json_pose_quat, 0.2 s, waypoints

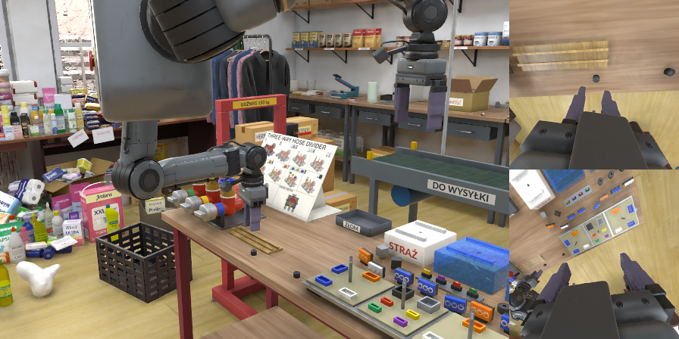R 529 -78 453, 0 0 -100, 0 -100 0, 94. L 314 358 96, -1 1 -100, 5 -100 -1, 32. Base. Camera -109 -877 606, 32 91 -25, 94 -34 -2
{"right": {"position": [0.529, -0.078, 0.453], "rotation": [0.000, 1.000, 0.000, -0.001], "gripper": 0.094}, "left": {"position": [0.314, 0.358, 0.096], "rotation": [0.003, -1.000, -0.024, 0.003], "gripper": 0.032}, "base": [0.000, 0.000, 0.000]}

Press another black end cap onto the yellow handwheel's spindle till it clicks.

{"right": {"position": [0.528, -0.078, 0.452]}, "left": {"position": [0.315, 0.354, 0.047], "rotation": [0.000, -0.999, -0.036, -0.001]}}
